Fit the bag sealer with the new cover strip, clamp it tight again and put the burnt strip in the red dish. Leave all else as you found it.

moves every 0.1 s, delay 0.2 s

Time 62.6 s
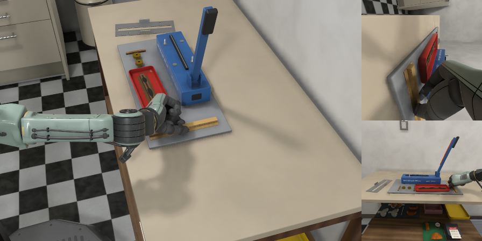C544 R502702453572564526467498595001t519541649i521571652m508553584r487549575e389653410

R500491500
R500487500
R500484500
R500483500
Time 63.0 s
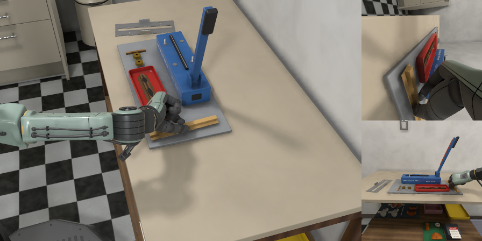C544 R502700453572565526468499595002t519540649i522570651m508553583r487549574e388653410

R500486500
hold
Rt501507498i500493498m500500499r500500499
hold
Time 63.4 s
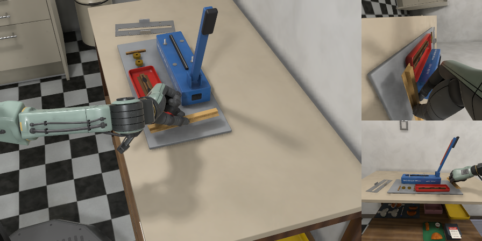C544 R502693453572565526468499595002t519540649i522570651m508553583r487549574e388653410

hold
R501489499499505504500
R502479499499511509500
R502474499499514512500
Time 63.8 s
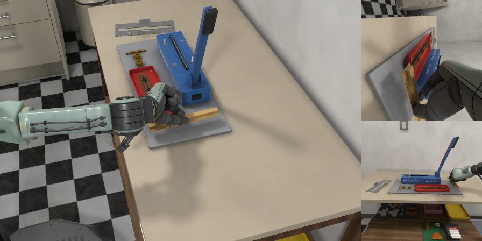C544 R502693453572565526467499595002t519540649i521570651m508553582r487549573e388653410

R502471498498515513500
R501472502498517512500
R498475509498519510500
R494481514498519506500
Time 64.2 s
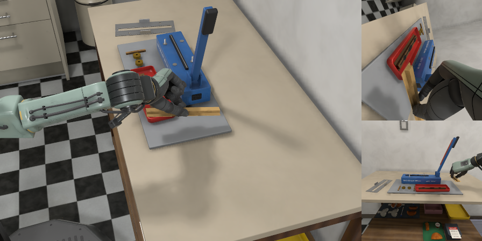C544 R502682451564577510487498599002t519540649i521570651m508553582r487549573e390653409

R491489518498517502500
R490495521499515499500
R490496521499514498500
R490497521498514498500
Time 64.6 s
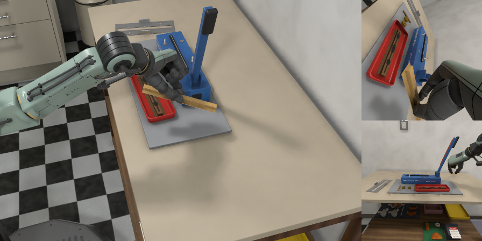C544 R500674456556583490515501599002t519540649i521570651m508553582r487549573e391653406

R490498521498514497500
R491498521498514497500
R490498522498514497500
R490498523498515497500
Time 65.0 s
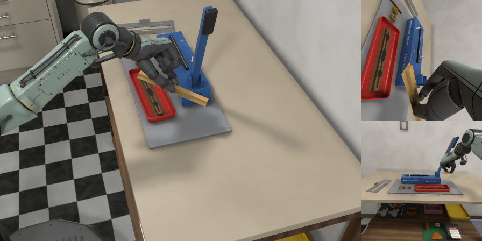C544 R495673465555580476537503593002t519540649i521570651m508553582r487549573e391653402

R490498524498515497500
R489497526497517497500
R488497529497519497500
R487497532497521496500
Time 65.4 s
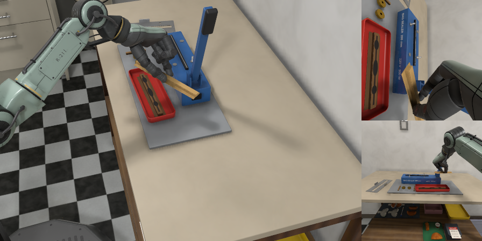C544 R490672474551576461557504582002t519540649i521570651m508553582r487549573e398654406

R486497534496523496500
R485496535496523496500
R485496535496523496500
R489498534497521497500
